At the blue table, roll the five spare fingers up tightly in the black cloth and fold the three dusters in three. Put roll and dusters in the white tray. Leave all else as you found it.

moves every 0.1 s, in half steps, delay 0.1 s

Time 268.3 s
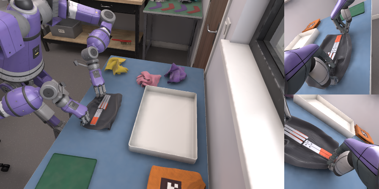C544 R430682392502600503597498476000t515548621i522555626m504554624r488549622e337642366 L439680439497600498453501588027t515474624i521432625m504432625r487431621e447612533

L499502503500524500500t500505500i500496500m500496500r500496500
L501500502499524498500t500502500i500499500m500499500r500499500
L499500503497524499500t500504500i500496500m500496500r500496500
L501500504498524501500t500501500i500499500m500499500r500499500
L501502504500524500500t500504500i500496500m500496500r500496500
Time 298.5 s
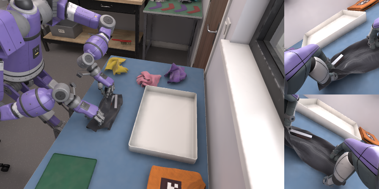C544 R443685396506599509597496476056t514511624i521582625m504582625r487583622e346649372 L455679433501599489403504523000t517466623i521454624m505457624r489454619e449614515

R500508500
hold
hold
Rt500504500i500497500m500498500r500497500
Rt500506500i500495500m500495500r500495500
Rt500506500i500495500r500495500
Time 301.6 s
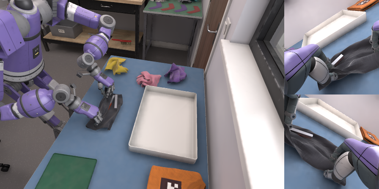C544 R443686397506599509597496477022t519526624i521564626m503561625r488559622e346649372 L455679433501599489403504523000t517466623i521454624m505457624r489454619e449614515

Rr501495498
L498502501
R500500500t500541482 L496506501
R501498502500500500500t500542482 L492510503
R498498501 L487514504
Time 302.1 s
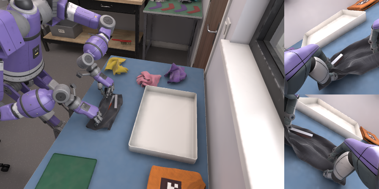C544 R443686396506599509597497477022t520525624i526563626m504561625r488560622e346649372 L454679433501599489403504523000t517466623i521454624m505457624r489454619e449614515

R496496501m500486494 L483516506
R494496502 L480516504
R494496502 L480512504
R492498501 L479508507m501508494e497504499
R488498502 L477506508e498502501
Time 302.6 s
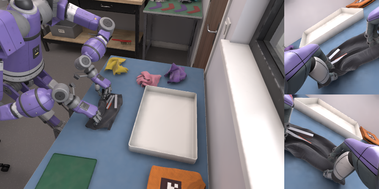C544 R442685397505599509597497477022t520525624i526562626m503561625r488560622e345649372 L449683434501599489403504523000t517466623i521454624m505457624r489454619e447617516

R484500503 L475504506e498506501
R478500505 L475504506e496508501
R475500506 L475504506e496508501
R473498507 L473502509e497508499
R469502508 L473504509e497510499
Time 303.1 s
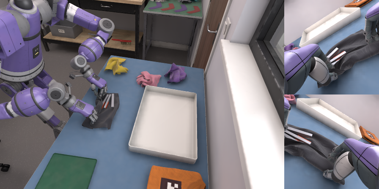C544 R437685398505599509597497477022t520525624i526562626m503561625r488560622e341647372 L443684436501599489403504523000t517466623i521454624m504457624r489454619e446619515

R469500508 L475502506e497508499
R473500507 L478500505
R480500503 L482500504
R488500502 L491500503
hold
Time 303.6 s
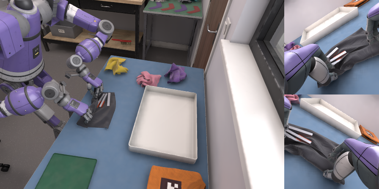C544 R430685400506599509597497477022t520525624i526562626m503561625r488560622e334646372 L437684438501599489403504523000t517466623i521454624m504457624r489454619e446621515

R498500501 L498500501
R498500501 Li497521488
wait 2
Lt502465483
R500502500t500540484i494476491m501488495r500495498 Lt502467484i497519489m501506495r500499501
Rt498526492i494486495m501496498r500502499 Lt500479492i499506497m500496499r499492502
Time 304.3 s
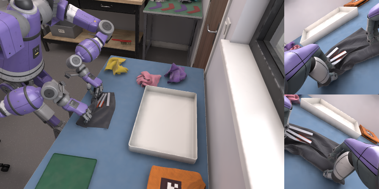C544 R429685400505599509597497477022t520525624i526562626m503561625r488560622e333646371 L437684438501599489403504523000t518466623i521454624m504457624r489454619e446621515

R500504500t496505499i495502499m501508500r500509500 Lt498498499i500488500m500485501r499485502
Rt495494500i497511499m501509499r500513500 L500502500t497508501i500481501m499481502r499482501
Rt497492500i499512499m500512500r500512500 Lt498512502i499481501m500484501
Rt497491500i498511499m500511500 L500500500t499510502i500488501m500489501r500492501
Rt499497500i499504499m500506500 Lt500503501i500496500m500495500
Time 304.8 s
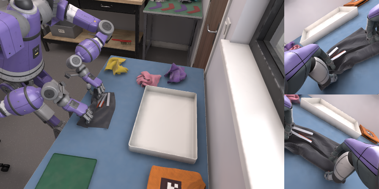C544 R429686400506599509597497477036t516521624i522572626m504571625r488573622e333646372 L437685438501599489403504523019t515471624i521436625m504437625r488435621e445621515

Ri499500500m500503500
Ri500498500m500500501 Li500501500
Rm500499500
Rm500499500
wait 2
R500494500 L500494500t500501500i500499500
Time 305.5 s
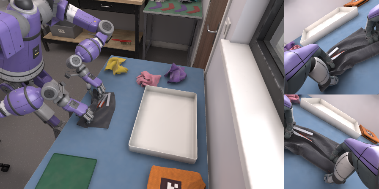C544 R429686400506599509597497477043t514518624i521575625m504576625r488576622e333646372 L437684438501599489403504523026t515474625i521433626m504433625r488432622e446621515

R500488500i500501500r500501500 L500488500t500502500i500498500m500498500r500498500
R500476500 L499476503
R500468500t501499500m500501500 L499468503i500498500m500498500
R500466500 L499468504t500503500i500497500m500497500r500498500e508480504
R501468497r500501500 L501474508500502500500t500502500i500498500m500498500e509480508
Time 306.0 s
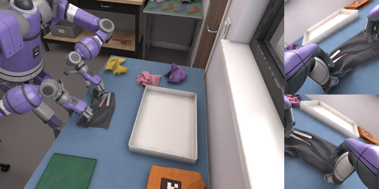C544 R429681400506599509597496476044t515517624i521576625m504576625r488577622e334645370 L437679438501599489403504523030t515476625i521430626m504430625r488430622e446620516

R501472491 L504480513501504502500t500504500i500497500m500497500r500496500
R501476485499500503500i500501500 L504484520501508502500t500502500i500499500m500499500r500498500
R502478480 L509484527503512501500t500504500i500496500m500496500r500496500
R502482474499500503500 L511488534503514501500t500501500i500499500m500498500r500499500
R504484467499500503500 L514490542503516501500t500504500i500496500m500496500r500496500
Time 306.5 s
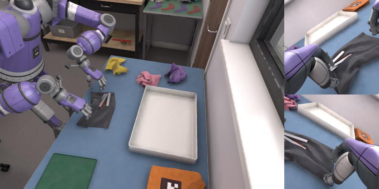C544 R430674396505600509597497477045t515517624i521577625m504577625r488578622e336642367 L438674444500600490405503530039t515480625i521426626m504426625r488425622e448614521

R504486463499500503500 L515492546503520501500t500502500i500499500m500499500r500499499e498462564
R504490463497500503500 L515494546503520503500t500504500i500496500m500496500r500496499
R501494466 L516496541503518503500t500501500i500499500m500499500r500499500
R501498472499502503500 L513498532503514501500t500503500i500497500m500497500r500497500
R501500483 L506500519502508499500
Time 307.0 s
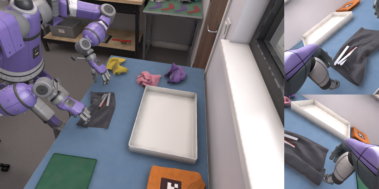C544 R430671387502600507597499477045t515517624i521577625m504577625r488578622e336637361 L442672455496600493411500546046t515484625i521423626m504422625r488422622e447606538

R501500491 L503500509
hold
R500500500
hold
Li500499500
L501500497
L501500497501498502500t500502500i500499500m500499500r500499500
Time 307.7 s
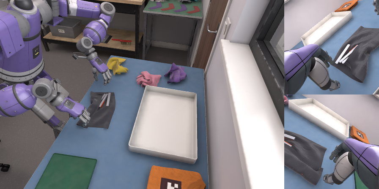C544 R430671385502600507597500476045t515517624i521577625m504577625r488578622e336636361 L443672457497600494412500548050t515486625i521421626m504421625r487420621e446604542

L503500495501496502500i500499500
L504500492500494500500t500502500i500498500m500498500r500498500
L506500492500492500500r500498500
L505500490501490502500t501502500i500498500m500498500r500497500
L504500488501490502500i500498500m500498500
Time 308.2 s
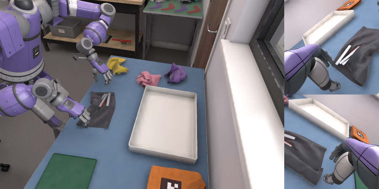C544 R430671385502600507597500476045t515517624i521577625m504577625r488578622e336636361 L444672455496600494410499543054t514488625i521419626m504419625r487418621e447605539

L506502487501490502500t500503500i500498500m500498500r500498500
L506502487499490503500i500498500m500498500r500498500
L505500490499490503500t500503500i500497500m500497500r500498500e504500482
L504500488501490502500r500498500
L504502486501490502500t500503500i500497500m500497500r500497500
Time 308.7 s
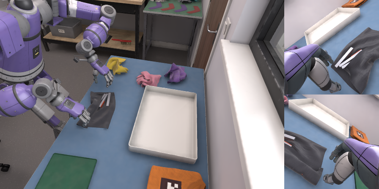C544 R430671385502600507597500476045t515517624i521577625m504577625r488578622e336636361 L445672452494600493406497534061t515491625i521415626m504415625r487415621e448606535

L504502488501490502500
L504502488501492502500t500503500i500498500m500497500r500497500
L504502488501492502500
L504502486501490502500t500503500i500497500m500498500r500498500
L506500485501490502500
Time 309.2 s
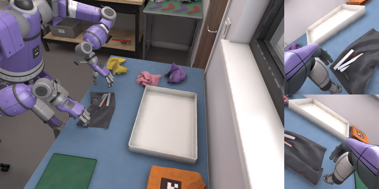C544 R430671385502600507597500476045t515517624i521577625m504577625r488578622e336636361 L446673449493600493404495526068t515495625i521412626m504411625r487411621e449608529

L506500485499490503500t500503500i500497500m500498500r500498500
L504502486499490503500r500498500
L504502486501490502500t500502500i500498500m500497500r500497500
L503502484501492502500
L505502484501490502500t500503500i500497500m500497500r500497500
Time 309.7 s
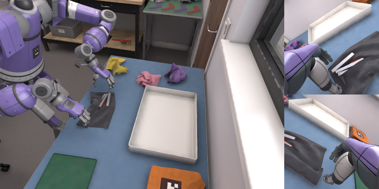C544 R430671385502600507597500476045t515517624i521577625m504577625r488578622e336636361 L447673445492599493402493517075t515498625i521408626m504408625r487408621e449610524

L504502482499490504500
L504502480499488504500t500504500i500497500m500496500r500497500e502500474
L504502480501488504500
L505502477501488504500t500503500i500497500m501496500r500497500
L506504479499488504500
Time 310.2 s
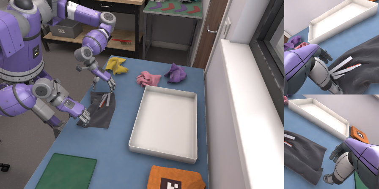C544 R430671385502600507597500476045t515517624i521577625m504577625r488578622e336636361 L448674440489599492401489507084t515503625i522404626m504404625r487404621e450610518

L504504480499490504500t500502500i499497500m500498500r500497500
L503504482499492504500
L501504485501492502500i500499500m500499500
L503504491
L501508496500498500500
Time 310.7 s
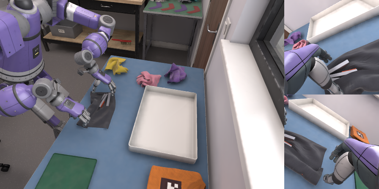C544 R430671385502600507597500476045t515517624i521577625m504577625r488578622e336636361 L449675435486599491401486498090t515505625i521401626m504401625r487401622e449613512

L501512497
L499518498
L500524500
L498528501
L498524501
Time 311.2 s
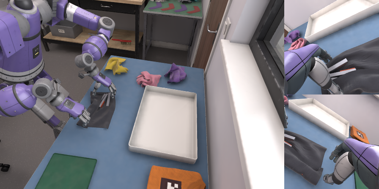C544 R430671385502600507597500476045t515517624i521577625m504577625r488578622e336636361 L449680434486599491401486498090t515506625i521401626m504401625r487401621e448615511

L500518500
L500514500e499500498
L500508500
L500502500
hold
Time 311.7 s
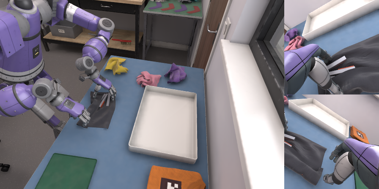C544 R430671385502600507597500476045t515517624i521577625m504577625r488578622e336636361 L449683434486599491401486498090t515506625i521401626m504401625r487401621e447616510

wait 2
L498502501
L496502499
L493502498
L489500499
L487500498
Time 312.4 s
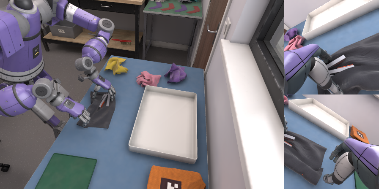C544 R430671385502600507597500476045t515517624i521577625m504577625r488578622e336636361 L448684434486599491401486498090t515506625i521401626m504401625r487401621e447617510

L484500497
L482500497
L482500497
L482502497
L484502497
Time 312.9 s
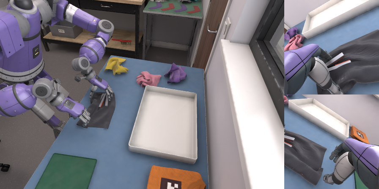C544 R430671385502600507597500476045t515517624i521577625m504577625r488578622e336636361 L444684434486599491401486498090t515506625i521400626m504401625r487401621e447618509

L484500497
L482500497
L482500497
L485500499
L487500498
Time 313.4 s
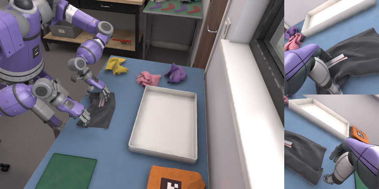C544 R430671385502600507597500476045t515517624i521577625m504577625r488578622e336636361 L439684433486599491401486498090t515506625i521401626m504401625r487400621e446620507

L487500498e501498491
L491500497
L495500497
hold
L498500501
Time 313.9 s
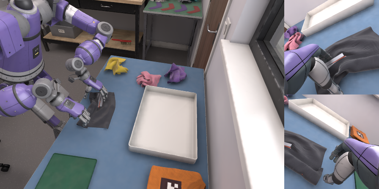C544 R430671385502600507597500476045t515517624i521577625m504577625r488578622e336636361 L437684432486599491401486498090t515506625i521401626m504400625r487400621e446620506

hold
hold
L500496500
L502492499i500501500m500501500
L503486501t500496501i500502501m500502500
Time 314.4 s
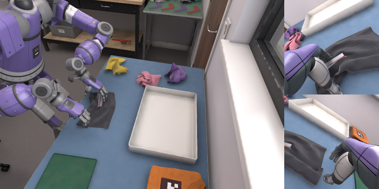C544 R430671385502600507597500476045t515517624i521577625m504577625r488578622e336636361 L436683432486599491401486498090t515506625i521401626m504401625r487400621e446620506

L503482501t501488502i500506501m500504500r500501500
L503478501t501479502i499511502m500506500
L504476501t500503499i500499499m500501500r500502500
L506480500t500501499i500499499m500502500
L508486499t500512498i500494498m500499500r500503500
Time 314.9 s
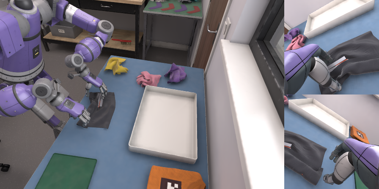C544 R430671385502600507597500476045t515517624i521577625m504577625r488578622e336636361 L437678433486599491401486498075t515495626i521406627m504405625r487402621e447618506

L509494501t500503499i500498500m500501500
L509498503t500491500i500505501m500505500r500504500
L515500506t500499499i500504500m500501500
L517500507499502498500t500493500i500505500m500503500r500504500
L518500511501502496500t500504499i500496499m500501500
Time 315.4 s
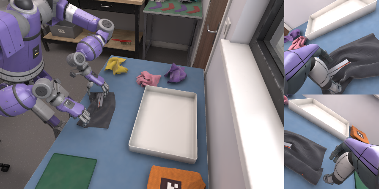C544 R430671385502600507597500476045t515517624i521577625m504577625r488578622e336636361 L440677434486599491401486498072t515495625i521408626m504408625r487406621e447617508

L519500513501502496500t500499499i500502499m500504500r500505500e506486513
L521500512501504497500i500502499
L523500513501504497500t500496500i500504500m500505500r500505500
L523500513501504496500i500505500
L523498513501504496500t500491500i500505500m500502500r500505500
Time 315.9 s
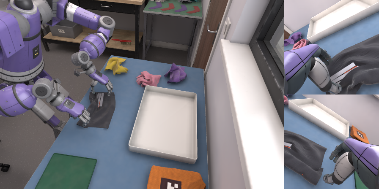C544 R430671385502600507597500476045t515517624i521577625m504577625r488578622e336636361 L446677437489599492401489501066t515493624i521411625m504413625r487413621e449614512

L521498514501504496500t500498500i500501500m500502500r500502500
L522500516501504496500t500496500i500505500m500505500r500505500
L520500516501504496500i500505500
L517500513501504496500t500496500i500505500m500505500r500505500
L516502511501504497500t500499500i500501500m500501500
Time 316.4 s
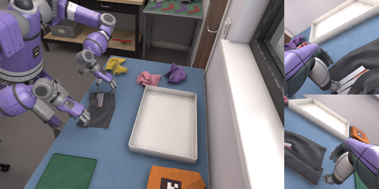C544 R430671385502600507597500476045t515517624i521577625m504577625r488578622e336636361 L452676441493600493400493505054t515487624i521418625m504419625r487419621e449612517

L515506512501504497500t500490499i500506499m500503499r500504500
L513508513501506497500t500499500i500502500m500502500r500502500
L513512513501506497500t500496500i500505500m500505500r500503500
L512514511501506497500t500498500i500502500m500501500
L509516510501504497500t501487498i500507499m500502499r500503500
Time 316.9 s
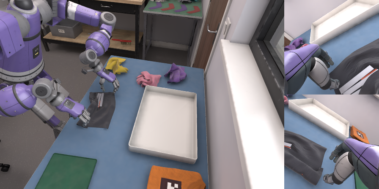C544 R430671385502600507597500476045t515517624i521577625m504577625r488578622e336636361 L456679444495600494401496510043t515482624i521424625m504424625r487424621e449611521

L507514508501504497500t500499500i500501500m500502500
L505510509t500496500i500503500
L504506505499502498500t500489498i500507500m500505500e501496504
L503504501t500501500i500499500m499500500
L500502500t499507501i500498500m499500500
